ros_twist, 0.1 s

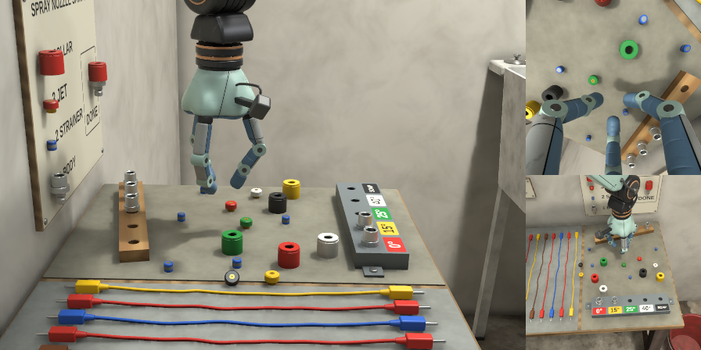R 460 -236 75, 1 1 -100, 95 32 1, 29, tips 0 -23 147, 19 12 146, -20 11 146. Camera 229 575 373, 19 -92 -33, -98 -21 2

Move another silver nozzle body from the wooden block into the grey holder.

twist: {linear: {x: 0.229, y: 0.007, z: -0.001}, angular: {x: -0.04, y: 0.02, z: 0.08}}
gripper: {position: 0.029}
thumb: {thumb_x: 0.000, thumb_y: 0.000, thumb_z: 0.000}
index: {index_x: 0.000, index_y: 0.000, index_z: 0.000}
middle: {middle_x: 0.000, middle_y: 0.000, middle_z: 0.000}
